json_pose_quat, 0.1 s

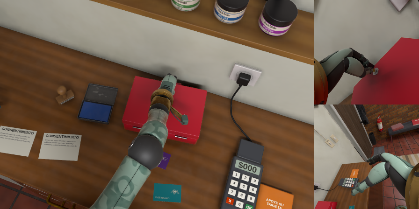R 314 30 385, 34 84 -43, 81 -49 -32, 81, tips 13 -10 103, 18 89 104, 3 90 105. L 321 658 110, 7 38 -92, -32 -86 -39, 1, tips 14 -34 103, 17 -50 105, 3 -45 103. Camera 203 165 1000, 7 44 -90, 99 -12 2
{"right": {"position": [0.314, 0.030, 0.385], "rotation": [0.373, -0.777, -0.337, -0.380], "gripper": 0.081, "thumb": [0.013, -0.010, 0.103], "index": [0.018, 0.089, 0.104], "middle": [0.003, 0.090, 0.105]}, "left": {"position": [0.321, 0.658, 0.110], "rotation": [0.200, -0.965, 0.168, -0.004], "gripper": 0.001, "thumb": [0.014, -0.034, 0.103], "index": [0.017, -0.050, 0.105], "middle": [0.003, -0.045, 0.103]}}

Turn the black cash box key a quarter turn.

{"right": {"rotation": [0.373, -0.776, -0.337, -0.380]}, "left": {"position": [0.322, 0.658, 0.109], "rotation": [0.217, -0.948, 0.231, 0.035], "gripper": 0.000, "thumb": [0.009, -0.040, 0.100], "index": [0.017, -0.040, 0.101]}}
